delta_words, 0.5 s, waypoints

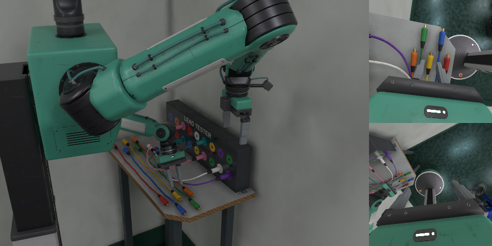R 150 518 1049, 0 100 0, 31 0 -95, 110. L -36 869 1300, 21 91 -37, -87 0 -50, 30. Base. Camera 1738, 0 42 91, 100 0 0

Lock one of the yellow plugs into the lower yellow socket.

R right 0 L right 1 down 55 near 2 tipaway 0 B500500500
